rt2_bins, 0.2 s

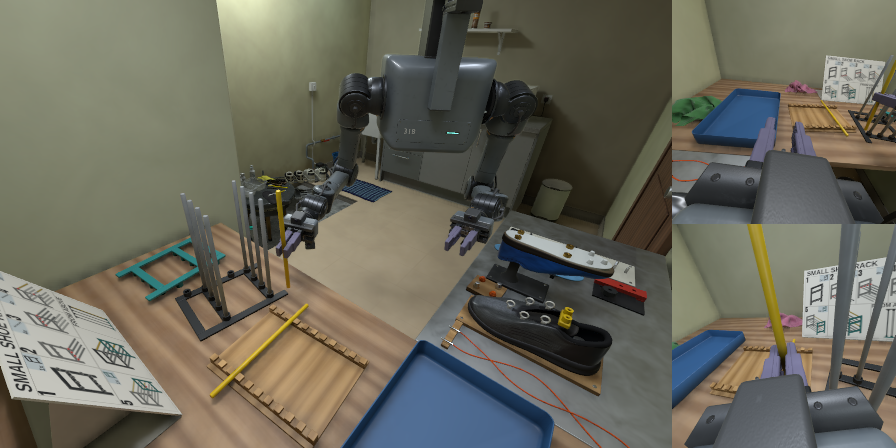R 446 -415 194, 96 -28 -11, -27 -96 2, 10. L 446 7 230, 78 -61 -14, -62 -78 -9, 26. Base. Camera 1069 -276 644, -86 -1 -51, -3 100 3

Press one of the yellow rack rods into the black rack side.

0 91 115 129 118 114 126 255 128 128 128 128 128 128 184 128 128 128
